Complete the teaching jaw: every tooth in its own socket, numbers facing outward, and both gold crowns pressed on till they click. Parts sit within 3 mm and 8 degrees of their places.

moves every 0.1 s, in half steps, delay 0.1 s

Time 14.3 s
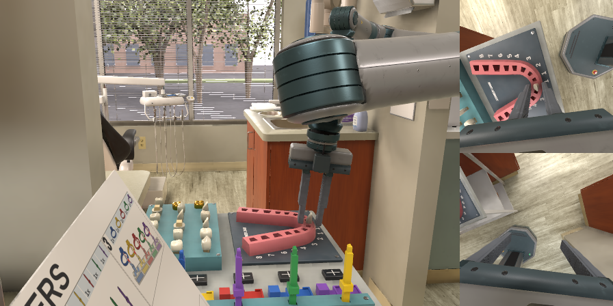C514 R589540561500600500543500590128e646485622 L548592455490600501599510491029e532507375

L494454500500498500500
L482452497500496498500
L458462495500494496500
L430476493500494496500
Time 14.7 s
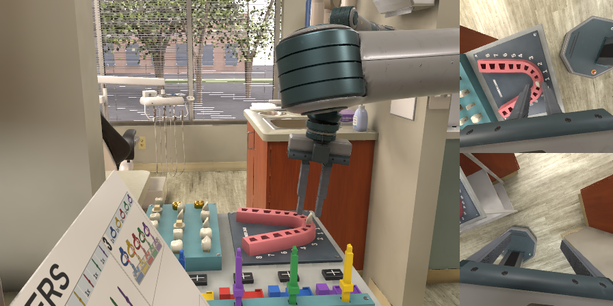C514 R589540561500600500543500590128e646485622 L547586455490600501599510492029e532503374

L403488489500492494500
L385494488500492496500
L375496485500492496500
L373498485500492496500e500492498
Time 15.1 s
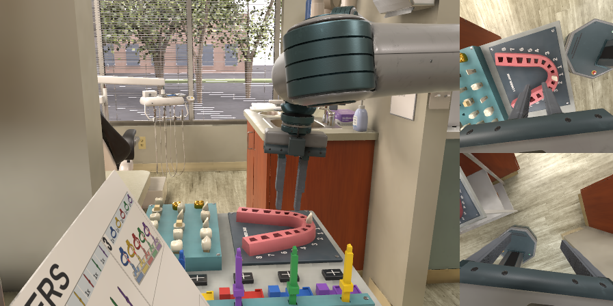C514 R589539560500600500543500590128e646485622 L533583454494600500600506496029e534501370

L371498485500492496500e495492510
L373498487500492498500
L375498485500492498500
L385500488500492498500
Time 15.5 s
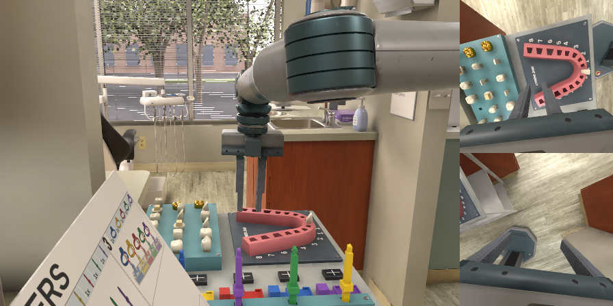C514 R589539560500600500543500590128e646485622 L511583451497600500600503501029e534500370

L401506489500492498500
L424518493500492498500
L452534495500494498500
L476542496
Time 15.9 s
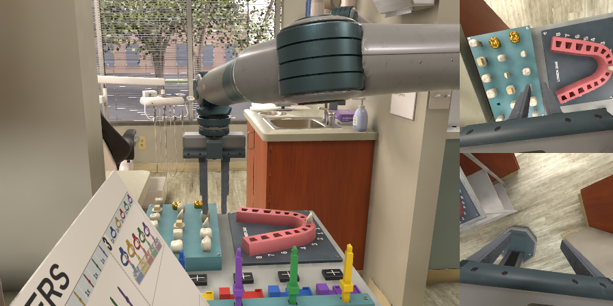C514 R589540560500600500543500590128e646485622 L493584450500600500600500506029e532501374

L490540497
L498530500
hold
hold
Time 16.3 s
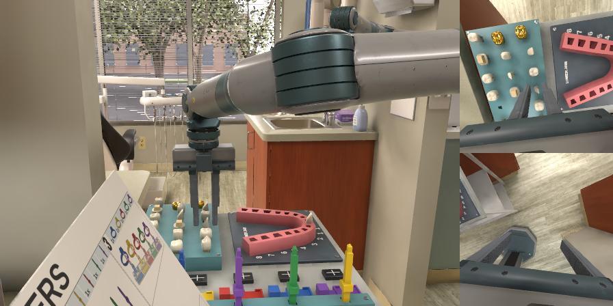C514 R589539560500600500543500590128e646485622 L489591449501600500600499507029e531505376

hold
hold
L502498500500500500480
hold
